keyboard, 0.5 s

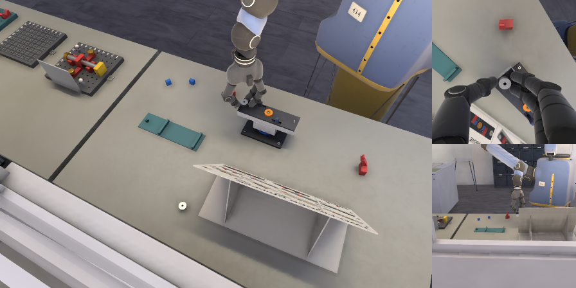R 44 777 642, 0 100 0, 95 0 31, 24, tips 0 -24 176, 15 23 178, -15 23 178. Base. Camera 1746, -5 85 52, 100 6 0

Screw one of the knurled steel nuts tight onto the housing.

> d1 s1 q52
